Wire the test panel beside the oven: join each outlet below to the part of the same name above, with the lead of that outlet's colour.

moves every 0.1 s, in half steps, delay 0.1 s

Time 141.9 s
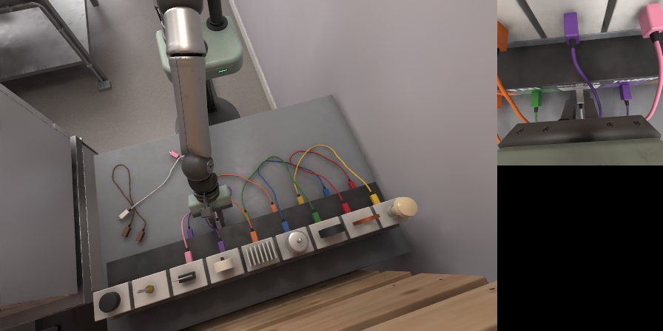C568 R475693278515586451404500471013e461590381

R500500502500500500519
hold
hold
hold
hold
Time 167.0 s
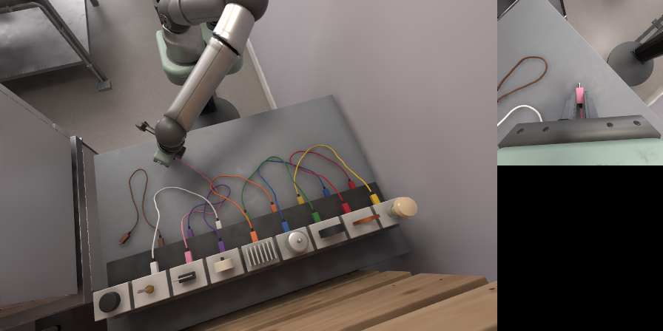C568 R429694335468594512533499595013e495601395

R476474483500462500500
R476476485500462500500e479472507
R476476483500464500500
R476476481500464502500
R477478479500462500500
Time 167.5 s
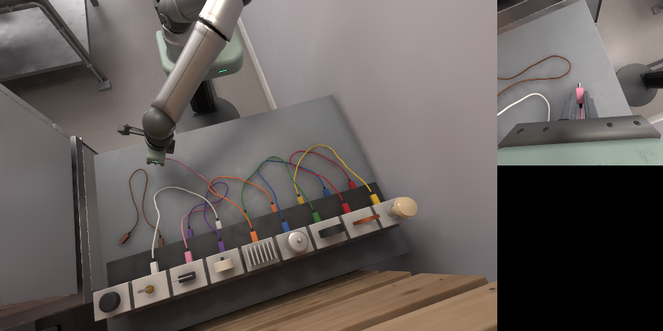C568 R422687331466594500497499600013e489593397

R479482477500462500500
R479484473498464500500
R482486469498464500500
R480488467500462500500
R481492463500462500500
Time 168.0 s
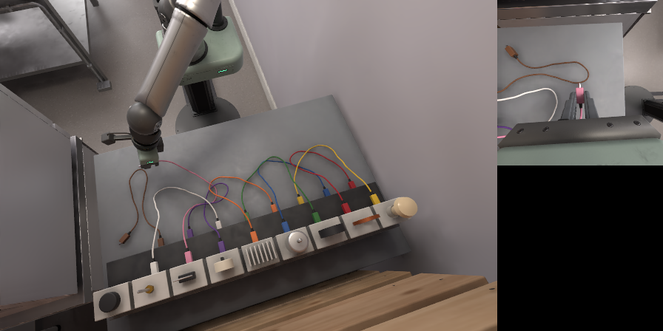C568 R417683323469594487462500592013e479584397

R483494461500462500500
R483494461500462500500
R483494463498464500500
R483494461498464498500
R483496461500462498500
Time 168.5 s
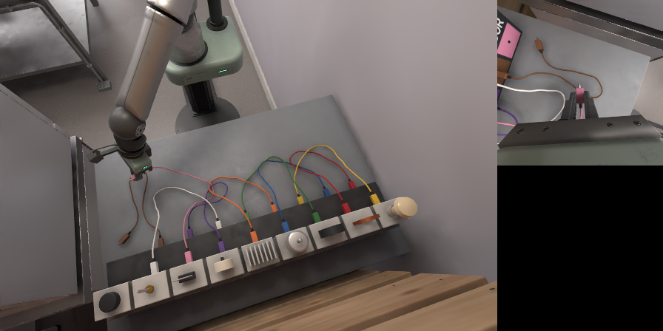C568 R412681313475594477431500573013e466580394

R483496459500462500500
R487498460500464500500
R489500460500464500500
R492502458498462500500
R496506457498462500500
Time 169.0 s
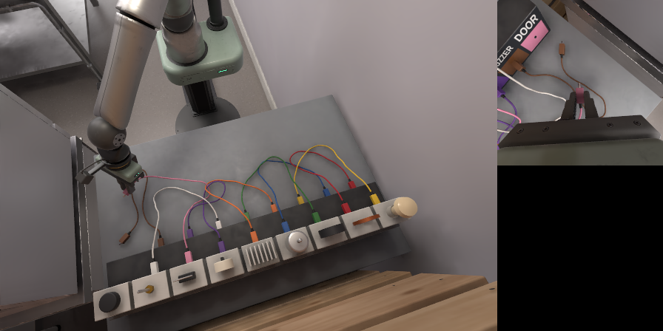C568 R408681301485594470410500544013e452579389

R496508457500462500500e463516475
R498510457500462500500
R500508456500462500500
R498508457500464500500
R498510455498464498500
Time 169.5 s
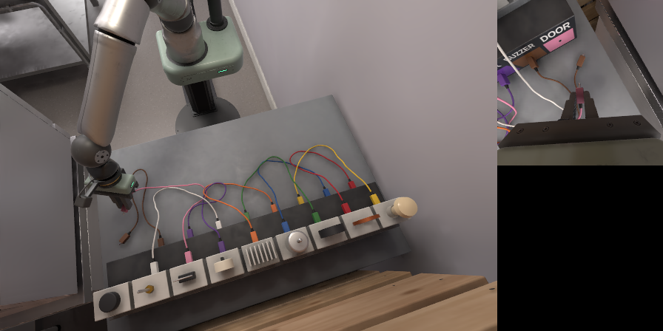C568 R407683290496594467401500512013e441583383

R498510455498462498500
R501514450500464500500
R506520444500468500500
R510528443500476500500
R509528447498484500500
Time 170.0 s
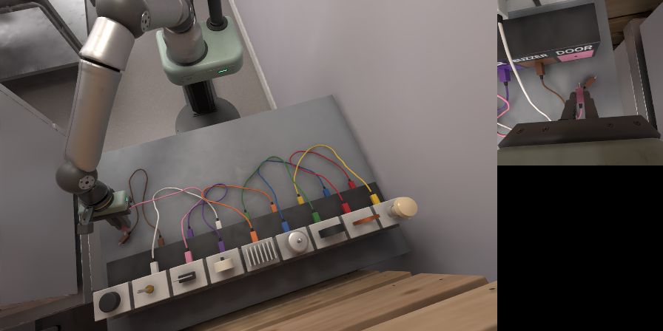C568 R408687275509594468403501476013e431594373

R512528453498492500500
R511526461
R507516477500498500500
hold
hold
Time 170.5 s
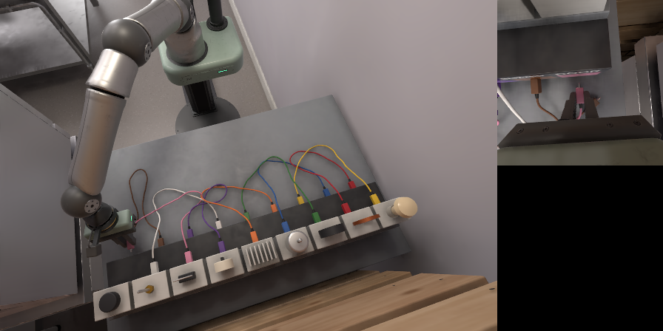C568 R410693265511594468405501470013e429606365

hold
R503500492
R504500484
R504502482
R504500484
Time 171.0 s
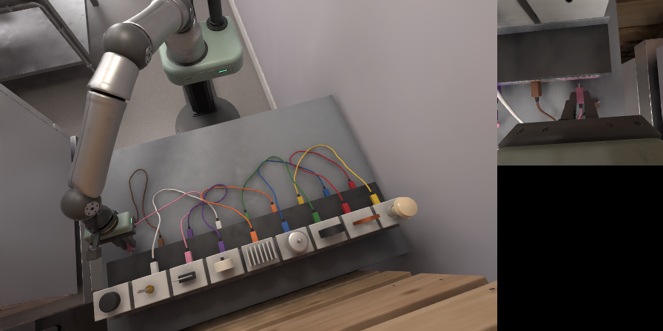C568 R411693263511594468405501470013e429608364

R506500487
R506500485
R507498481
R511498475
R509498477
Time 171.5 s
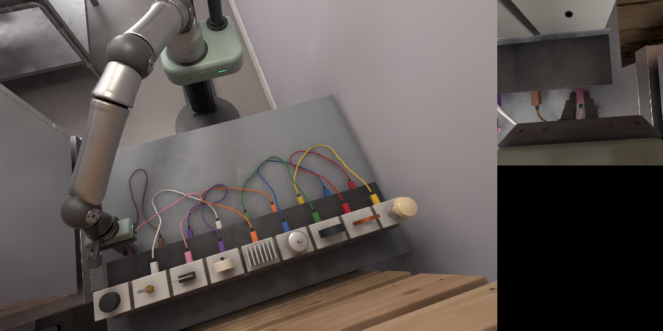C568 R412694259510595469404501471013e429613362

R509498481496500499500
R509498481
hold
R505498491
R502498498
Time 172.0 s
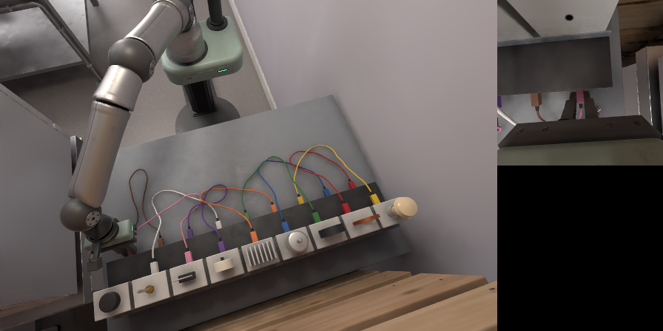C568 R412693259510595470405501470013e428616361

R502498500
hold
hold
R502498500
R500498502
hold
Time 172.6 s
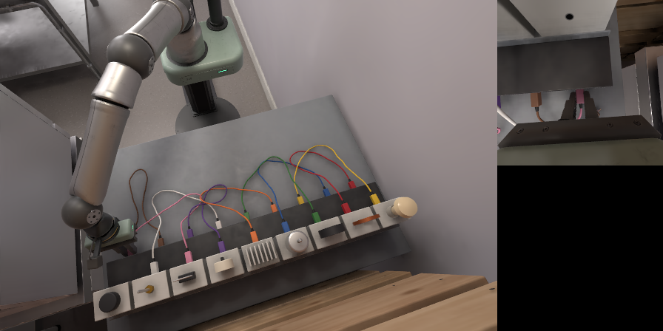C568 R412694259510594468404500471013e429613362

R499498504500500500519
hold
hold
hold
R500500500
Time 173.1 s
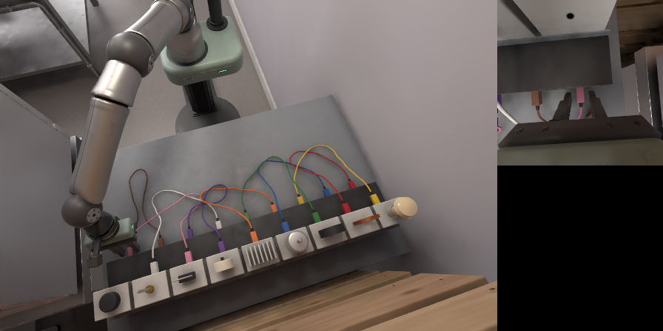C568 R412693260510594468404500471032e429612362

hold
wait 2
R497478508
R494456515498502500500
R493456521494512501500
R493474521490522503500e528446528
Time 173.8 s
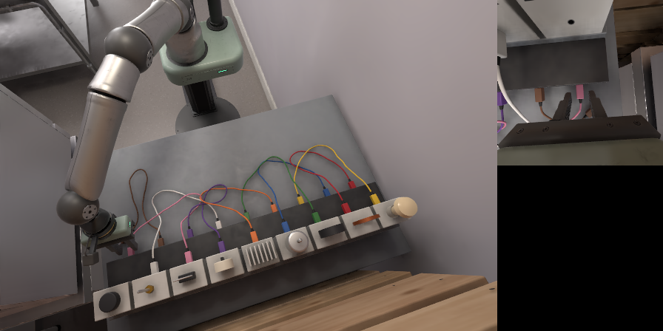C568 R411688261510594467404500471032e429608364

R495488520486526502500e534450529
R494498517482530502500
R494502515481532504500
R496500518483530504500
R494500517484530502500
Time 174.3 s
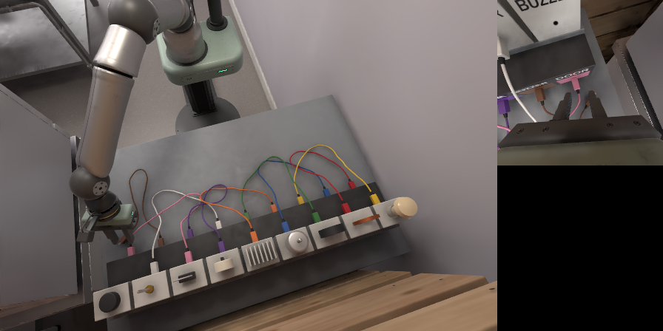C568 R410685267498588453400496497032e437595372

R492502517484532502500
R494502515483532504500
R496500516481530504500
R494502517481530504500
R494506517483530504500
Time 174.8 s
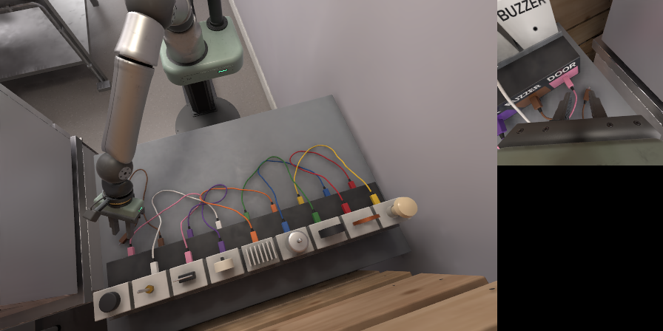C568 R408685271480579442404496527032e447591377

R496508516483530504500
R494508515483530504500
R496508514486524502500
R499508510490518501500
hold
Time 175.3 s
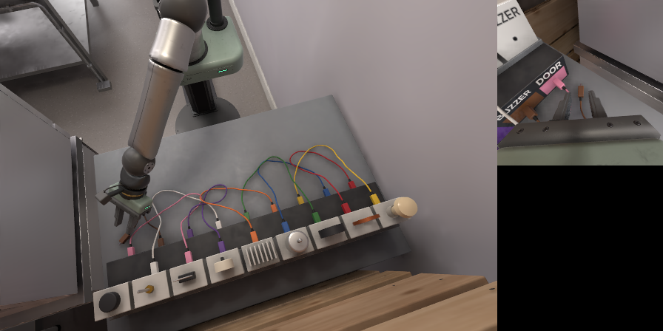C568 R407687276462569438415499552032e463595378

hold
hold
hold
R495518489500502502492
R491536481500504500500
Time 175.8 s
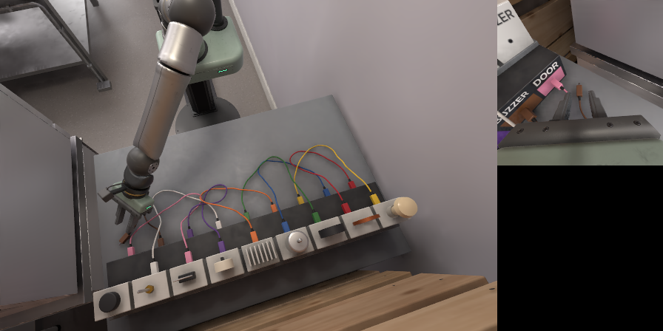C568 R406688276459568439417500555032e466596378

R491540481500504500500
R492532487
R495528491500502500500
R495524493
R497516495
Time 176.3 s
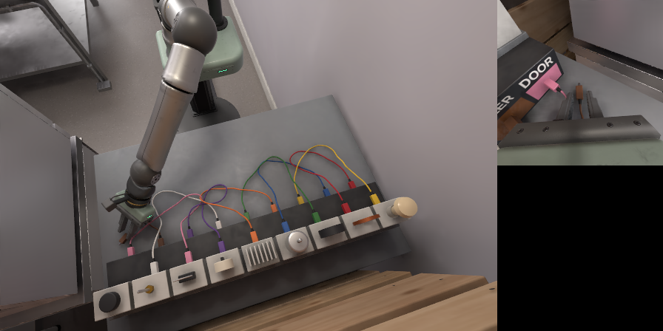C568 R404696272457567440418500558024e466605372

hold
hold
R502500500500500500476
hold
hold
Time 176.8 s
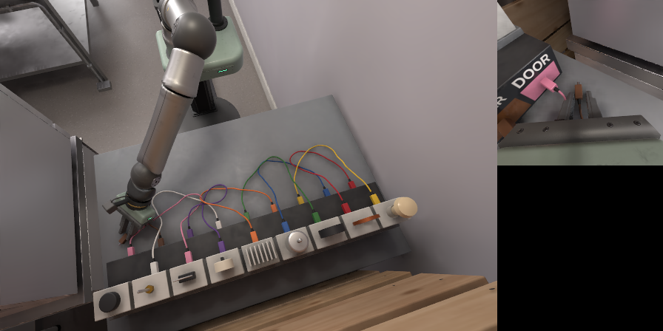C568 R404698272457567440419500558014e466607371

hold
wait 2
R501472494500490500500
R503442490500480500500
R502424488500472500500
R508426487500468500500
